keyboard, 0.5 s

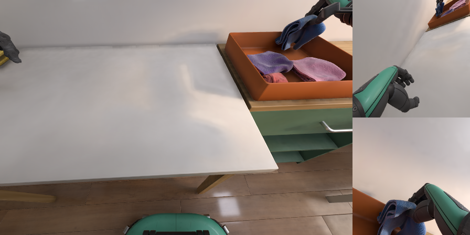R 494 161 573, 8 74 67, 8 -67 73, 4, tips 12 34 125, 22 53 126, 1 53 128, -13 48 122, -27 49 109. L -404 158 269, 9 99 12, -52 15 -84, 40, tips 15 -20 124, 21 -74 125, 4 -74 125, -13 -75 122, -28 -77 109. Base. Head 0 32. Camera 1086, 0 81 59, 100 0 0

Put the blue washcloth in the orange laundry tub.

R> f27 s22 k4 e1 j1 x4
